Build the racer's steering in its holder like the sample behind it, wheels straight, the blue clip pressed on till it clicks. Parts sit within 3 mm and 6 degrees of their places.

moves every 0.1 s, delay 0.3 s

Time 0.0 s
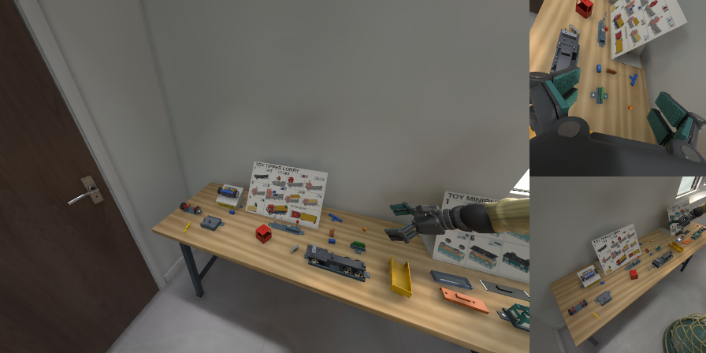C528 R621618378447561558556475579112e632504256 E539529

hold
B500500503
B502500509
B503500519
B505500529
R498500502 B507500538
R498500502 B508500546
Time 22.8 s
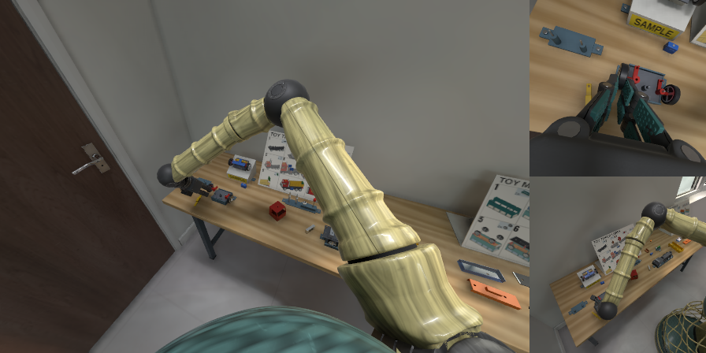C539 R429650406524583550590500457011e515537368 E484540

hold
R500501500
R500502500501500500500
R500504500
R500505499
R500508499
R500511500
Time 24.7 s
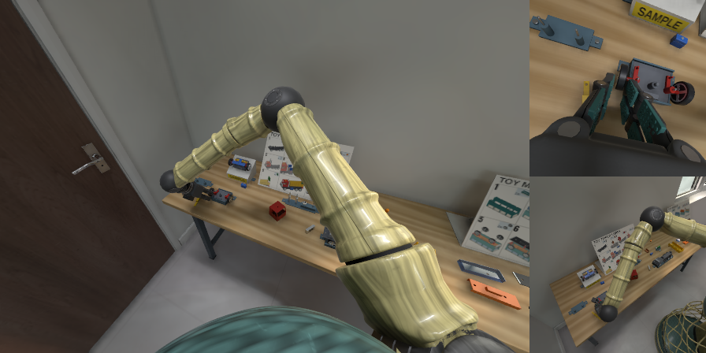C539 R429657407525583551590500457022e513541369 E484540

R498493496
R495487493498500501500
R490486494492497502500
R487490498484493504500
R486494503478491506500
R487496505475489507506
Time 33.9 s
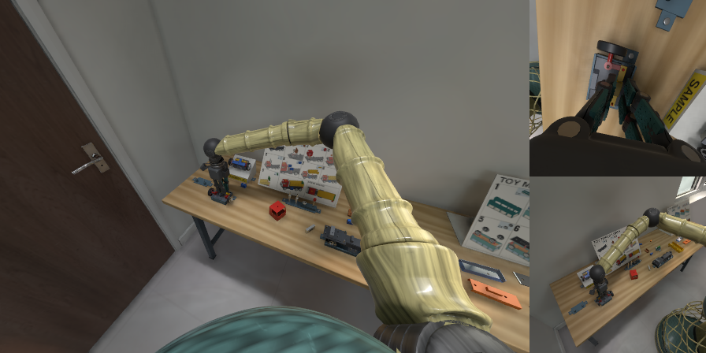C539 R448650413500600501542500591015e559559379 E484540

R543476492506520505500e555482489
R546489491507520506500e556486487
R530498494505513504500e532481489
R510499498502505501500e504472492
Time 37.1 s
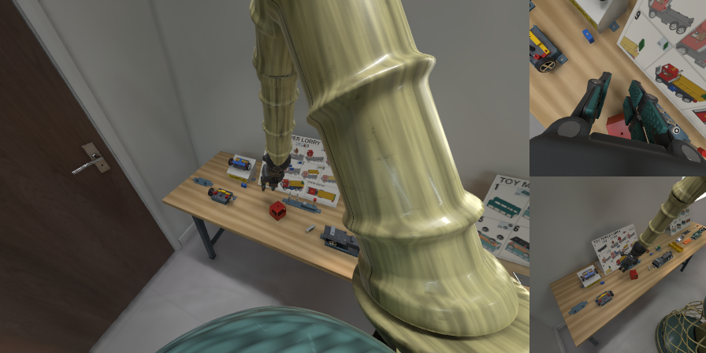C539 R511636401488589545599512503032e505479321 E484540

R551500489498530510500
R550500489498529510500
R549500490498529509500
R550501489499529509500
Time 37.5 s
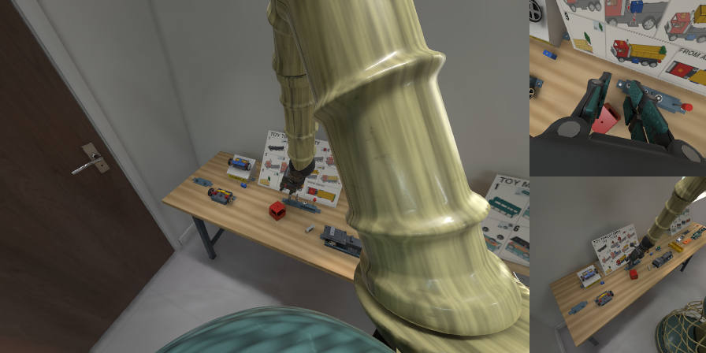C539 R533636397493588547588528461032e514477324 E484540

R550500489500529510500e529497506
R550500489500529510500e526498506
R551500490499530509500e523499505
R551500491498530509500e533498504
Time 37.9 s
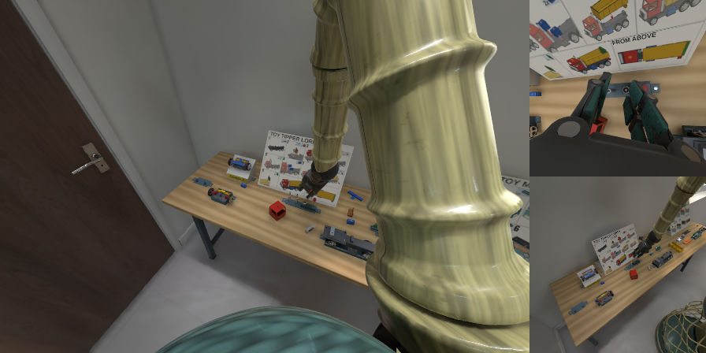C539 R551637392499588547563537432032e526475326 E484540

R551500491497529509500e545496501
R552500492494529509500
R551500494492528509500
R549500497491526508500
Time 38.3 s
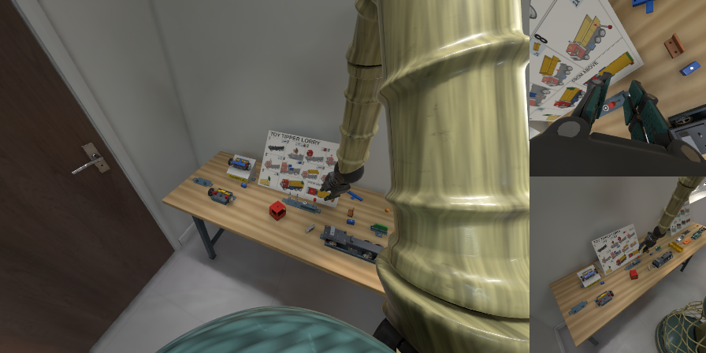C539 R574637388506589545521542412032e540474328 E484540

R546500499490524507500
R545499505489524507500e582511482
R546499512488525508500e580519484
R541500524488525508500e564526495
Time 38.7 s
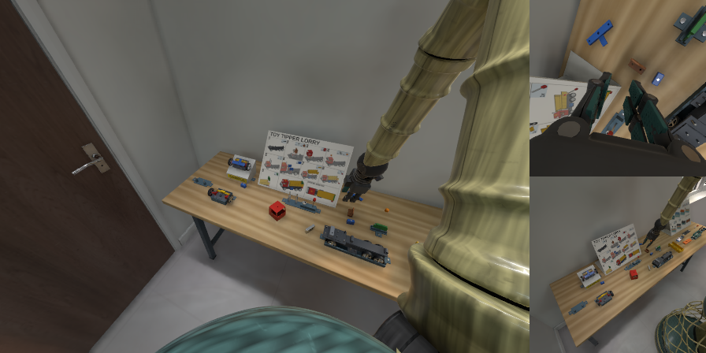C539 R598637386509595528474530408032e580472322 E484540

R529501538489524507500e550533508
R518507546490522505500e535538522
R513516546492521504500e526542530
R509523535495517503500e514537530
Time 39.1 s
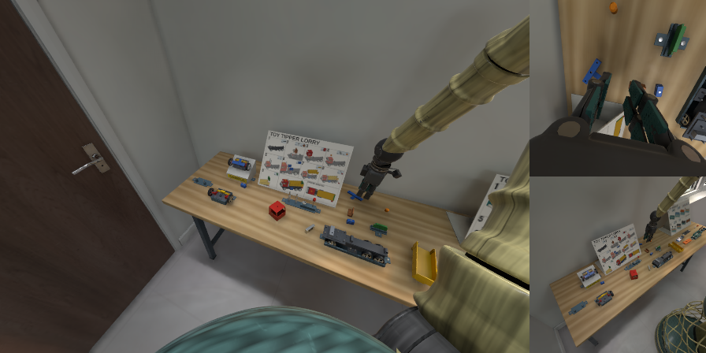C539 R615637395504600509440509421032e609483319 E484540

R506527520498512501500e504527525
R502523508500507500500e499517518
R499515503e498510510
R498508501e499506505
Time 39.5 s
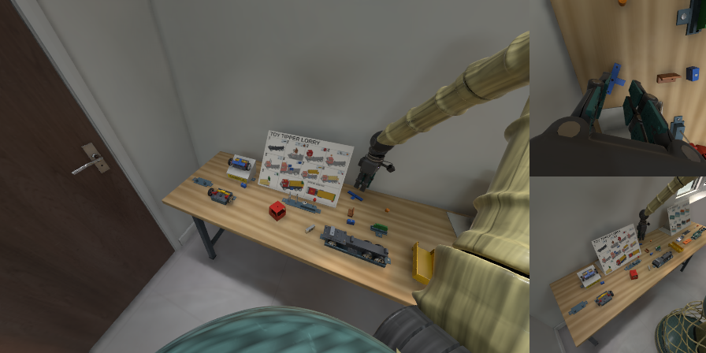C539 R619645409500600499422499437032e617496328 E484540

R498505499e500503503
R499502500e501501502
R500502500e501501501
hold
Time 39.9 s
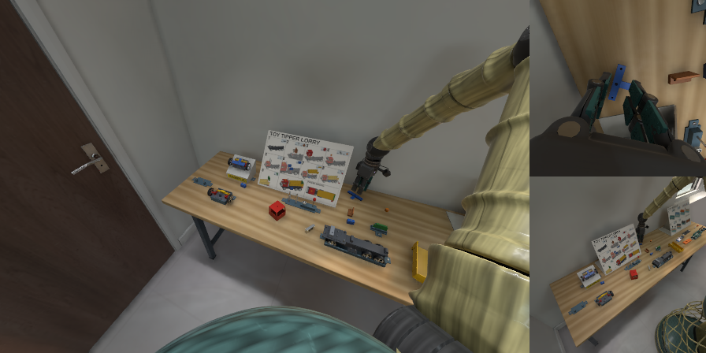C539 R620651411500600499420500440032e617502333 E484540

hold
hold
hold
R500501500500500500493
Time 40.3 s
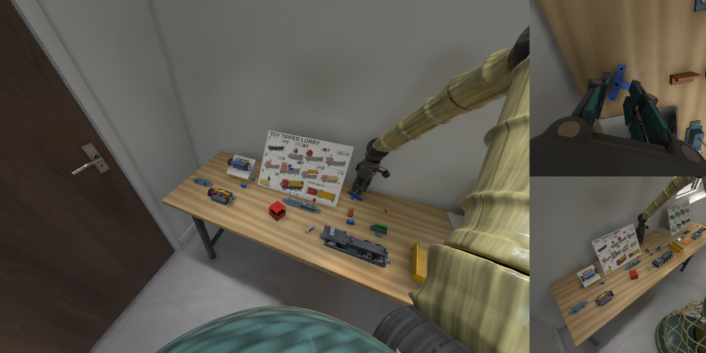C539 R620652411500600500420500440032e617502334 E484540

R499505501
R498511502
R498517502501500500500
R499520502
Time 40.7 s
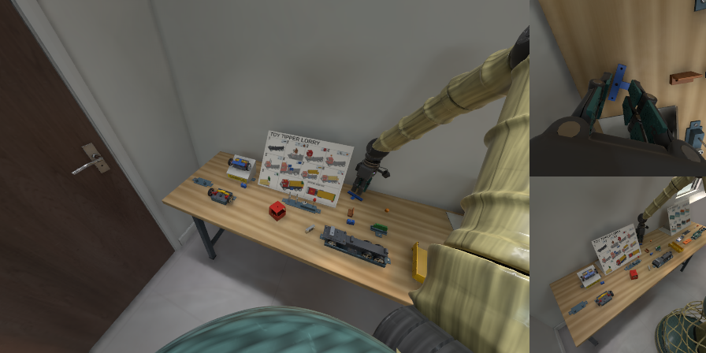C539 R620653411500600500420500440025e617503335 E484540

R499516501
R499511501
hold
hold
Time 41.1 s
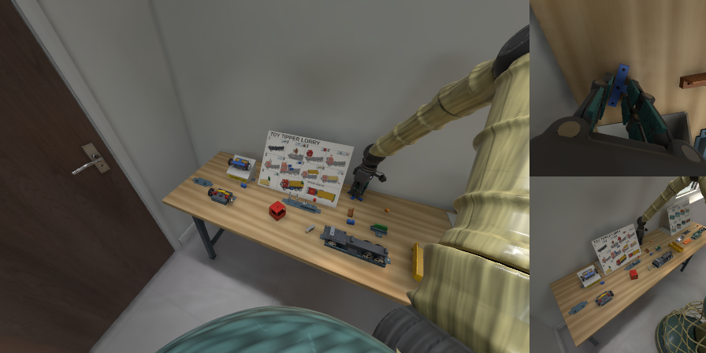C539 R619661412500600500420500440025e617508338 E484540

hold
R499499499500500500475
hold
hold
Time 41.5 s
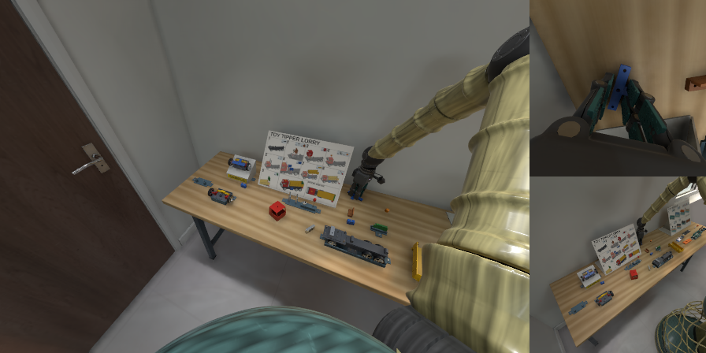C539 R619662412500600500420500440025e617509339 E484540

hold
hold
hold
hold
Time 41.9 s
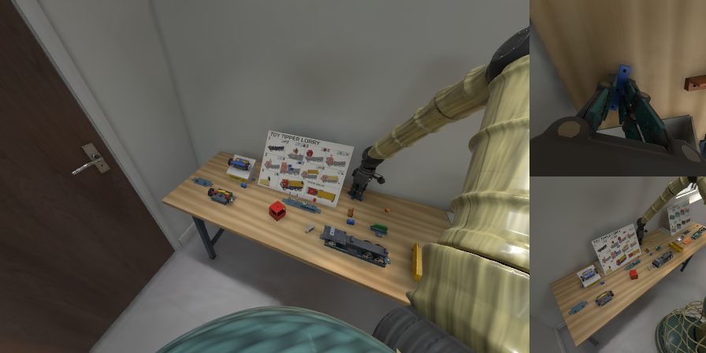C539 R619662412500600500420500440015e617509339 E484540

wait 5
R499490499
R499479498500499500500
R497466493501494499500
R496458486502488498500
R494456477505483497500
R491461469507481496500
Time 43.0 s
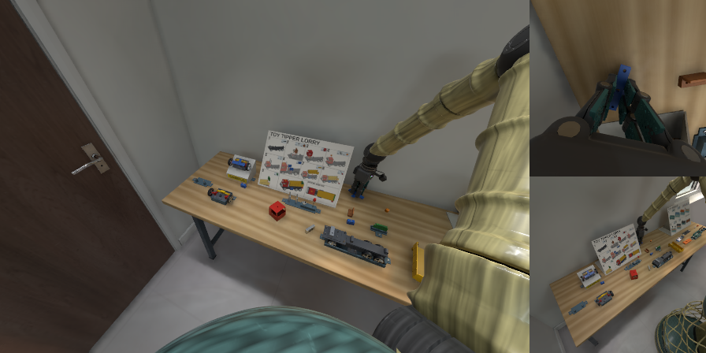C539 R619656411500600501421500439015e617506337 E484540

R489473459508479494500
R487484455508478493500
R480493462508479492500
R473497473508481492500
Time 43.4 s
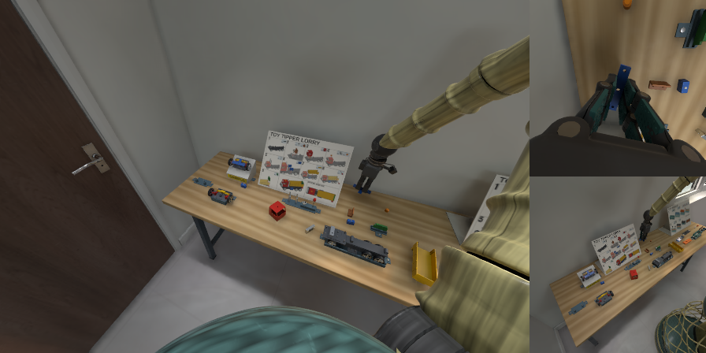C539 R616639398505599512443513419015e614486318 E484540

R468500482507482493500
R467499489506483494500
R468499494506484494500
R467500497506483494500e414500521
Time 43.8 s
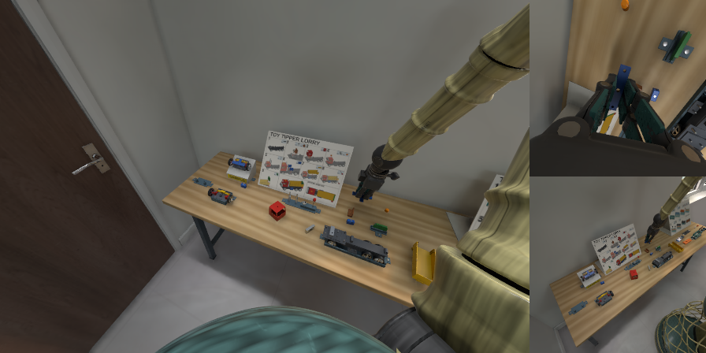C539 R605637385511596526471528409015e591473318 E484540

R460500500506480494500e417505517
R455499502506477492500e422508511
R451499504506474491500e426510506
R449500505504473491500e430512501
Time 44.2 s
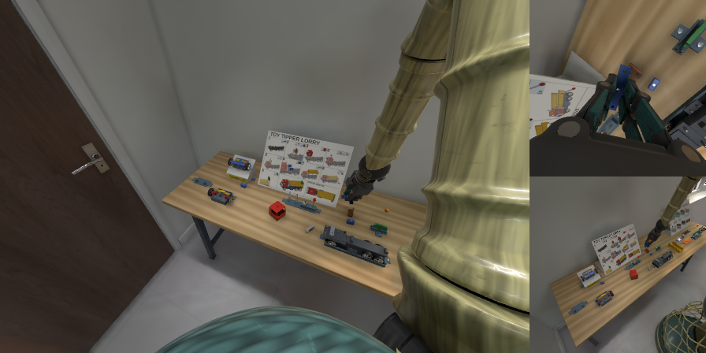C539 R590637384511592537499538407015e554473327 E484540

R447500507502472492500e438512496
R447500508500471492500e453507492
R448499509499471491500e464504489
R448499510500471491500e464505488
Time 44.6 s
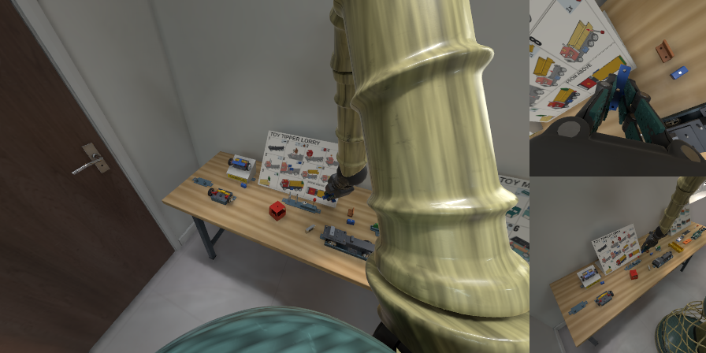C539 R568637387507588546540540418015e523477328 E484540

R448500510500471491500e469505488
R448500509500471491500e480501488
R449499509501471491500e491497490
R449499509501471491500e494496491
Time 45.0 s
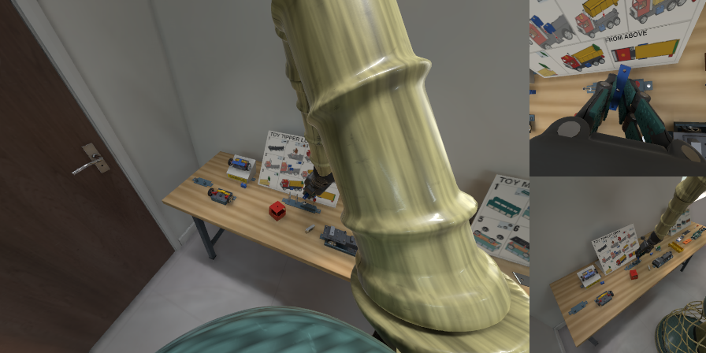C539 R546637391499588547576531443015e506480324 E484540

R448499510501471491500e500496494
R447499510502471491500e502496496
R448499509501472491500e506496499
R449500508498473491500e518495505
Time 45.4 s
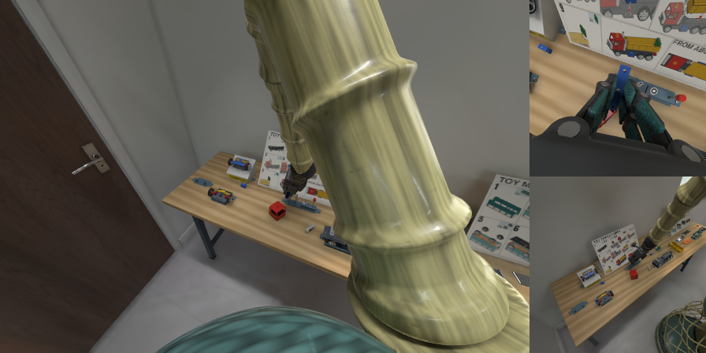C539 R523637395492589546596518481015e502479320 E484540

R457500507496477493500e535494513
R469500506496483495500e552494522
R476499505497487496500e566497529
R477499505497488496500e570504533
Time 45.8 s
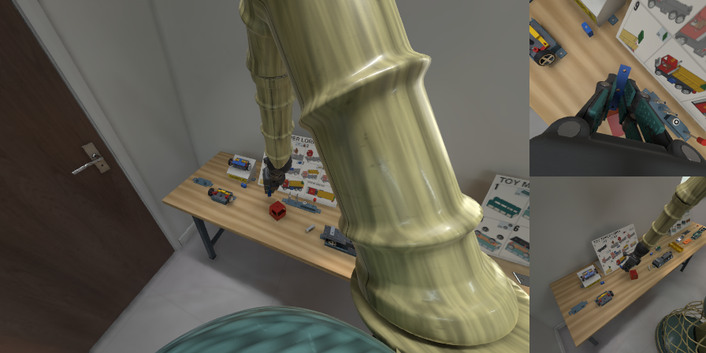C539 R502637399488591540598505519015e508477321 E484540

R474500504496487495500
R469500505494484494500e563523538
R465499506493483493500e551530538
R460500506492481493500e542541542
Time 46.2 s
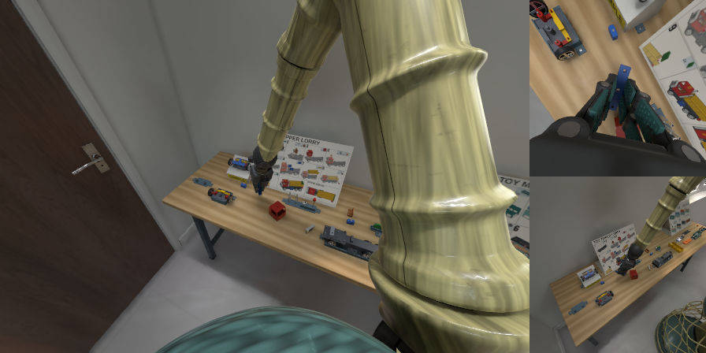C539 R491637401488594533593499538015e535479334 E484540

R454500507491478492500e527548543
R449501509490477492500e505548538
R448501509490477493500e485544531
R448504507491478494500e473540526
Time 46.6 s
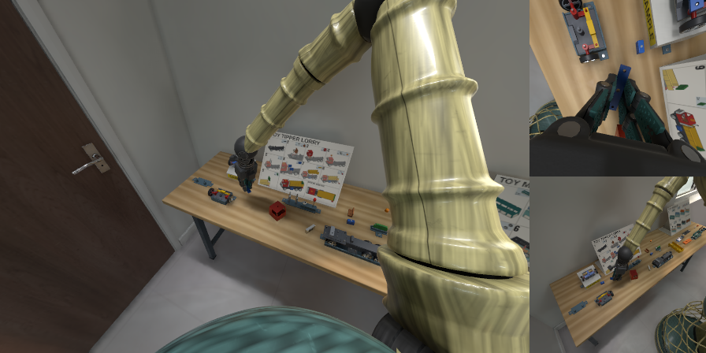C539 R474636404492598518577495563015e553495351 E484540

R450509507493480495500e466538522
R460517506496484497500
R476523504498488499500
R489521502500493500500
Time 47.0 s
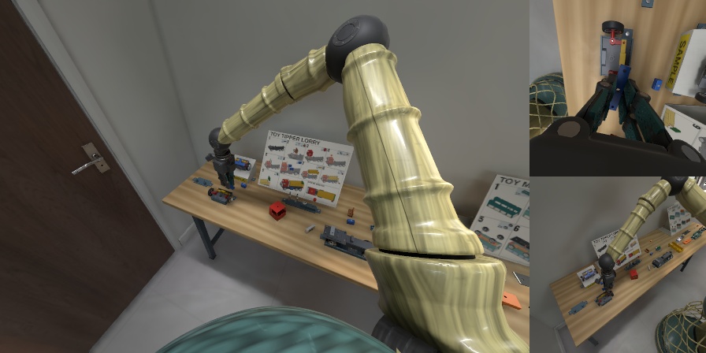C539 R452638407499600503553498585015e543513363 E484540

R496515500501497500500
R499509500
R499505500500500500500
R500503500
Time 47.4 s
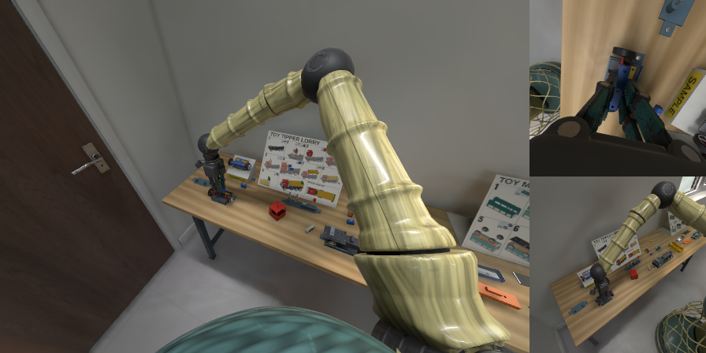C539 R445647409500600501542499591015e536522367 E484540

hold
R500501499
hold
R500500500
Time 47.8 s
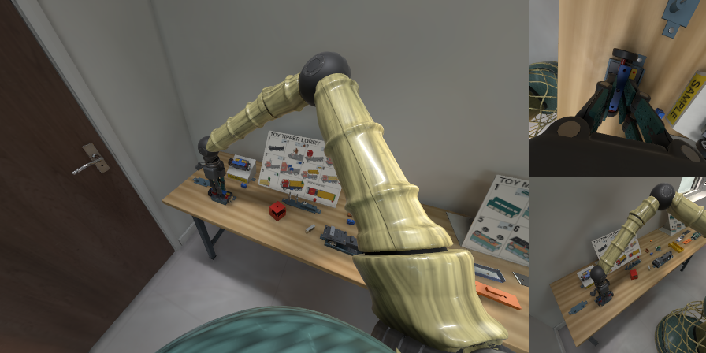C539 R445648409500600501542499591015e536523367 E484540

hold
hold
hold
R501501499
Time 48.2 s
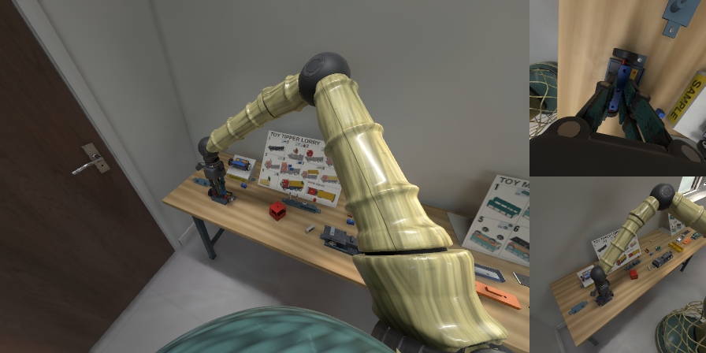C539 R445649409500600501542499591015e536523368 E484540

R502503498501499500500
R502503498
R501503499
hold
hold
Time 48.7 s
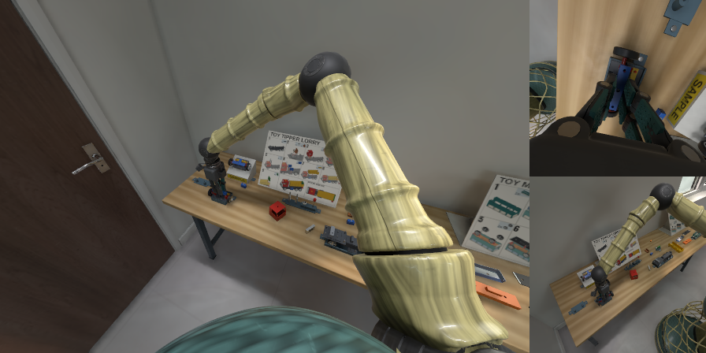C539 R446650408500600502542499591015e536523367 E484540

hold
hold
hold
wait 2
R500501499499500500500
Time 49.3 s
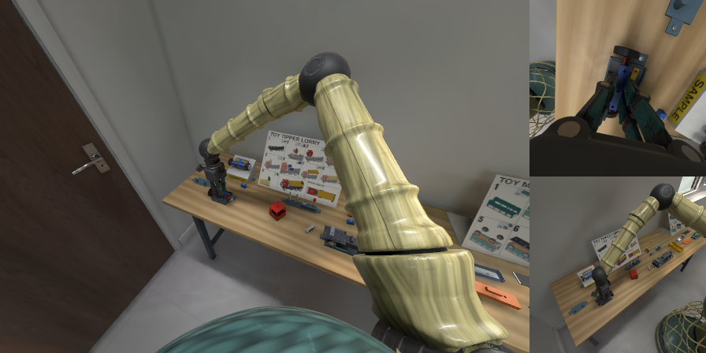C539 R446650408500600502542499591015e536523368 E484540

R500502499
R500504500
R500505500
R500506500
R500507500
R500504500
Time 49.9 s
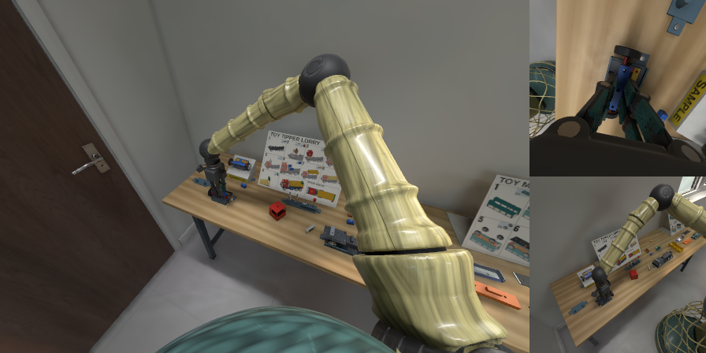C539 R446651408500600501542500591015e536525368 E484540

hold
hold
R500506500
R500508500
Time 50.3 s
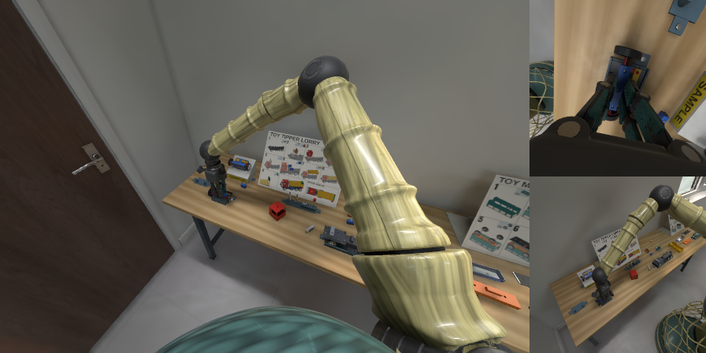C539 R446652408500600501542499591015e536525369 E484540

R500511500
R500513500
R500514500
R500513500
R500509500
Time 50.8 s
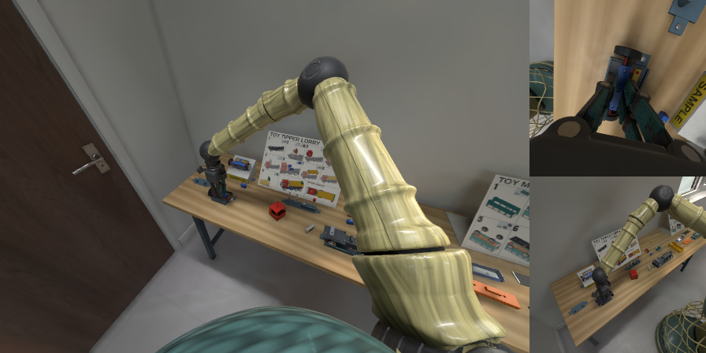C539 R446653408500600501542499591015e535526369 E484540

R500505500
R500502500
R500499500
R500498500
hold
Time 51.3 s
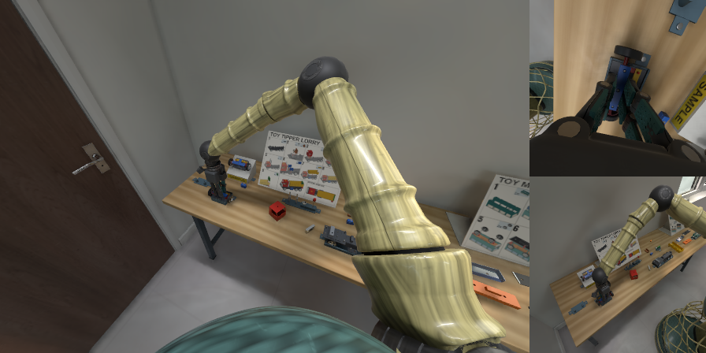C539 R446652408500600501542499591015e536525369 E484540

hold
hold
R500499500
hold
